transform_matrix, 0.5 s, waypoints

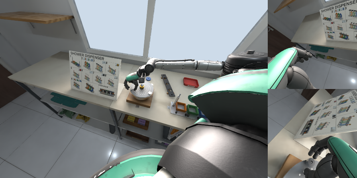R 453 -262 109, 0 0 -100, 79 62 0, 32, tips 15 24 124, 23 70 125, 6 70 125, -10 40 64, -21 39 58. L 380 196 391, 0 0 -100, -100 0 0, 96, tips 15 12 123, 21 -106 124, 4 -106 125, -13 -107 122, -28 -104 102. Base. Head -32 45. Camera 82 -43 556, 58 -37 -72, -53 -85 2
right matrix: -0.618 0.786 -0.001 0.453 0.786 0.618 -0.002 -0.262 -0.001 -0.002 -1.000 0.109; gripper: 0.032; thumb: 0.015 0.024 0.124; index: 0.023 0.070 0.125; middle: 0.006 0.070 0.125; ring: -0.010 0.040 0.064; little: -0.021 0.039 0.058
left matrix: 0.000 -1.000 0.000 0.380 -1.000 0.000 -0.001 0.196 0.001 0.000 -1.000 0.391; gripper: 0.096; thumb: 0.015 0.012 0.123; index: 0.021 -0.106 0.124; middle: 0.004 -0.106 0.125; ring: -0.013 -0.107 0.122; little: -0.028 -0.104 0.102
base: 0.000 0.000 0.000
head: -0.557 0.785

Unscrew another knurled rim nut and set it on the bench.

right matrix: 0.209 0.978 0.003 0.454 0.978 -0.209 -0.002 -0.261 -0.001 0.003 -1.000 0.110; ring: -0.010 0.040 0.066; little: -0.021 0.039 0.060
left matrix: 0.000 -1.000 0.000 0.380 -1.000 0.000 0.000 0.196 0.000 0.000 -1.000 0.391
